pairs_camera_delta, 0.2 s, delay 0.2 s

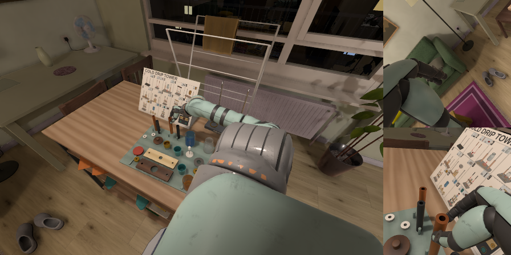R -106 -37 800, -52 69 50, -30 -69 66, 4, tips 13 28 104, 13 51 105, 5 37 55. L -562 226 16, -1 70 72, 89 33 -31, 81, tips 13 10 103, 18 -89 104, 3 -90 105. Base. Head -63 46. Camera 698, 0 -69 -72

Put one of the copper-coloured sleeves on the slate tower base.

R: position x=+33 y=-77 z=-52 rotation rx=+0.0 ry=+3.8 rz=+3.6 grip=-4 thumb thumb_x=+1 thumb_y=+12 thumb_z=-3 index index_x=+2 index_y=-12 index_z=-4 middle middle_x=+0 middle_y=+0 middle_z=-1 | L: position x=+0 y=+0 z=+0 rotation rx=+0.1 ry=+0.0 rz=+0.0 | base forward=+0 left=+0 turn_left=+0.0 | head pan=+0.1 tilt=+0.0
